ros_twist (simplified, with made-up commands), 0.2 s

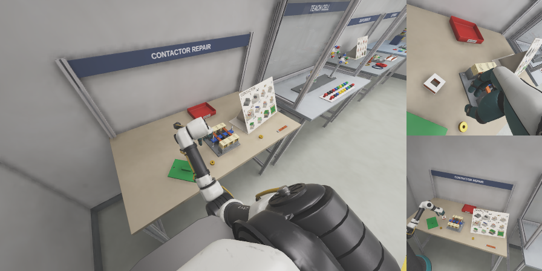R 484 -292 156, 1 -1 -100, 70 -72 1, 23, tips 15 28 124, 24 66 126, 6 66 125, -10 40 66, -21 39 59. Base. Head -31 46. Camera 57 -39 709, 59 -37 -72, -52 -85 0

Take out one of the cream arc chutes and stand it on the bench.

twist: {linear: {x: 0.007, y: -0.022, z: -0.010}, angular: {x: 0.03, y: 0.01, z: 0.00}}
gripper: {position: 0.023}
thumb: {thumb_x: 0.000, thumb_y: 0.000, thumb_z: 0.000}
index: {index_x: 0.000, index_y: 0.000, index_z: 0.000}
middle: {middle_x: 0.000, middle_y: 0.000, middle_z: 0.000}
ring: {ring_x: 0.000, ring_y: 0.000, ring_z: 0.000}
little: {little_x: 0.000, little_y: 0.000, little_z: 0.000}
cmd_vel: {linear: {x: 0.001, y: -0.002}, angular: {z: 0.00}}
head: {pan: 0.00, tilt: 0.00}
